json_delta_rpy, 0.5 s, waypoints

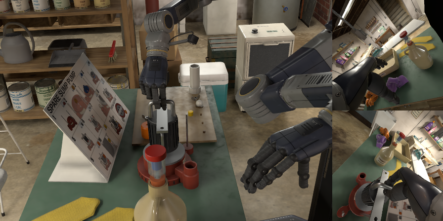R 522 -34 238, 0 0 -100, 35 94 0, 0, tips 14 40 124, 24 52 126, 6 50 124, -10 43 56, -22 42 51. L 390 427 311, 26 8 -96, -96 1 -26, 96, tips 15 12 123, 21 -106 124, 4 -106 125, -13 -107 122, -28 -104 102. Base. Camera 670 916 789, -14 -85 -51, -98 19 -5

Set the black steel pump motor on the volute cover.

{"right": {"position": {"x": 0.0, "y": 0.0, "z": -8.0}, "rotation": {"roll": 0.0, "pitch": -0.1, "yaw": 0.0}, "thumb": {"thumb_x": 3.7, "thumb_y": 17.8, "thumb_z": -7.0}, "index": {"index_x": -2.9, "index_y": -11.0, "index_z": -4.4}, "middle": {"middle_x": -0.7, "middle_y": -4.5, "middle_z": -2.8}, "ring": {"ring_x": 0.5, "ring_y": -1.2, "ring_z": 0.9}, "little": {"little_x": 0.3, "little_y": 0.0, "little_z": -0.1}}, "left": {"position": {"x": -0.8, "y": -0.9, "z": 0.7}, "rotation": {"roll": 0.0, "pitch": -0.1, "yaw": 0.0}}, "base": {"forward": -0.2, "left": 0.1, "turn_left": 0.0}}
